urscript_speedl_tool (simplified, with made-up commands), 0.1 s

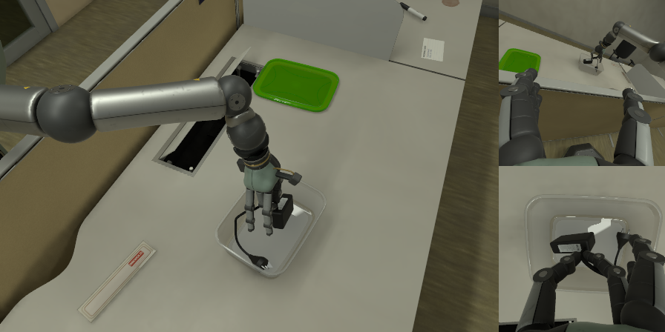R 37 773 446, 25 96 -13, -45 -1 -89, 0, tips 0 -9 145, 23 77 145, 0 8 148, -23 82 144. L -362 534 1006, 70 29 -65, -56 -35 -75, 126, tips 0 76 145, 23 -74 147, 0 -74 147, -23 -74 147. Camera 910, -2 81 58, 100 3 0

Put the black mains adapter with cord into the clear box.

right: speedl(in_tool([0.000, 0.000, 0.000, 0.00, 0.00, 0.00]), a=5)
right: rq_move(255)
right: set_thumb([0.000, 0.000, 0.000])
right: set_index([0.000, 0.000, 0.000])
right: set_middle([0.000, 0.000, 0.000])
right: set_ring([0.000, 0.000, 0.000])
left: speedl(in_tool([0.000, 0.000, 0.000, 0.00, 0.00, 0.00]), a=5)
left: rq_move(0)
left: set_thumb([0.000, 0.000, 0.000])
left: set_index([0.000, 0.000, 0.000])
left: set_middle([0.000, 0.000, 0.000])
left: set_ring([0.000, 0.000, 0.000])
